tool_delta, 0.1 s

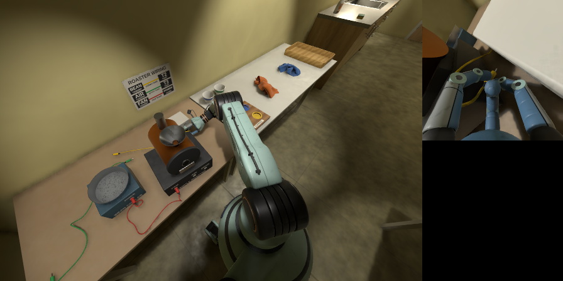R -175 725 561, -80 36 -48, 21 92 33, 13, tips 0 -11 141, -9 7 138, 18 -10 95. Base. Camera 772, 0 82 58, 100 0 0

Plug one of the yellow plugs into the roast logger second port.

R500500505500500500495t500504498i515499508m500500501 B500500500
